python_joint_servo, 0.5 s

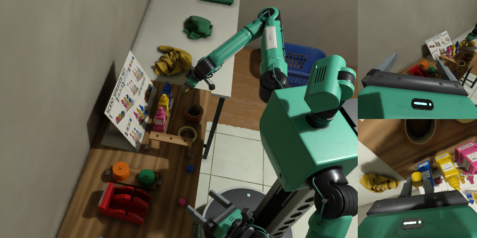R joints 75 114 -102 134 -128 59 -106, 317 -574 158, 30 -27 -91, 66 75 0, 28. L joints 26 35 -1 136 -101 64 -29, 497 152 444, 52 -85 -13, -82 -44 -38, 110. Torso joints 719. Camera 766 530 1426, -23 -57 -79, -96 25 9
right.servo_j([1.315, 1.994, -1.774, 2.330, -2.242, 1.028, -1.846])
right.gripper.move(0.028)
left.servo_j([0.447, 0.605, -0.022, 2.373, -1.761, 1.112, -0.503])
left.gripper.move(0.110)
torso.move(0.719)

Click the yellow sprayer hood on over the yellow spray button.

right.servo_j([1.399, 1.770, -1.611, 2.333, -2.106, 1.288, -1.786])
right.gripper.move(0.000)
left.servo_j([0.445, 0.605, -0.021, 2.374, -1.761, 1.112, -0.504])
